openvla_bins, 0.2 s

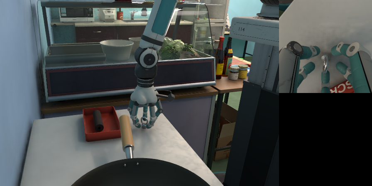R 18 108 916, -2 92 38, -98 6 -20, 45, tips 0 -31 146, 29 -9 146, 18 25 147, -18 24 146, -29 -9 146. Base. Camera 480, 2 -92 -38

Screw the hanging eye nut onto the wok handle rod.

129 133 130 128 128 128 60 128 131 128 125 129 128 126 125 128 130 125 128 131 129 128 128 128 128
